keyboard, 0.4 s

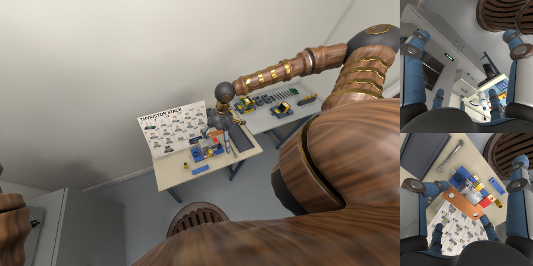R 102 623 434, 1 100 0, -93 1 -36, 110, tips 0 -64 179, 126 0 173, 0 65 179, -116 0 177. L -523 335 -184, 0 100 0, 93 0 38, 195, tips 0 110 179, 110 0 179, 0 -110 179, -110 0 179. Base. Head -22 55. Camera 849, 0 82 57, 100 0 0

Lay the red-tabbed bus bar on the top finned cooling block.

R> a40 f22 s6 x15 L> a1 f1
